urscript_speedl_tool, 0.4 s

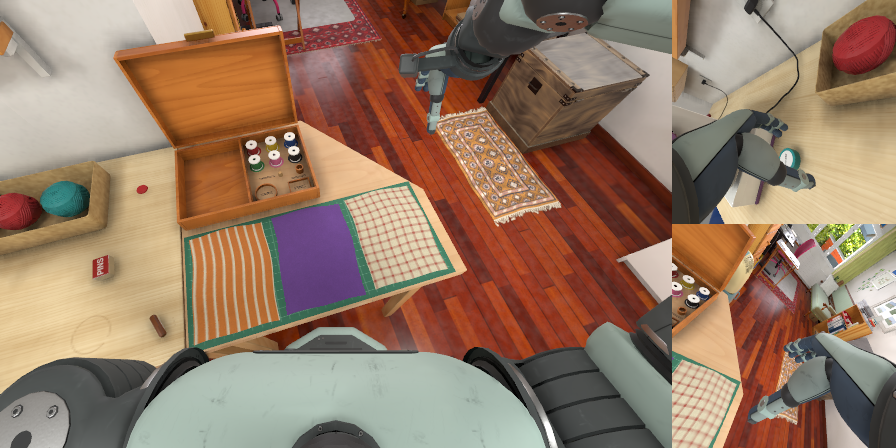R 146 297 373, 0 100 0, 0 0 100, 81, tips 13 -10 103, 18 89 104, 3 90 105, -11 90 102. L -788 514 130, 1 100 -1, 92 -1 -40, 68, tips 13 1 105, 20 -79 106, 5 -79 105, -9 -34 55. Base. Head 0 62. Camera 1364, 0 88 47, 100 0 0

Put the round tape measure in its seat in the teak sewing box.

speedl(in_tool([0.000, 0.000, 0.000, 0.00, 0.00, 0.00]), a=5) # right
rq_move(0) # right
set_thumb([0.000, 0.000, 0.000]) # right
set_index([0.000, 0.000, 0.000]) # right
set_middle([0.000, 0.000, 0.000]) # right
set_ring([0.000, 0.000, 0.000]) # right
speedl(in_tool([-0.124, -0.097, 0.034, 0.01, 0.00, -0.30]), a=5) # left
rq_move(41) # left
set_thumb([0.000, 0.000, 0.000]) # left
set_index([0.000, 0.000, 0.000]) # left
set_middle([0.000, 0.000, 0.000]) # left
set_ring([0.000, 0.000, 0.000]) # left
set_base([0.000, 0.000, 0.000])
set_head([0.00, 0.00])
